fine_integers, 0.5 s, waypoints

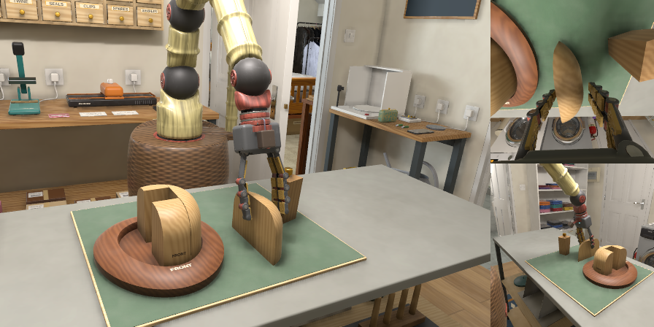R 668 190 93, 29 12 -95, -36 93 0, 71. Base. Camera 1430 21 453, -94 15 -32, 14 99 6
66845,18966,9289,-5237,27780,899,7118,0,0,0

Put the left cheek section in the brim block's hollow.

67117,19101,8115,-5209,27659,971,3980,4,0,1
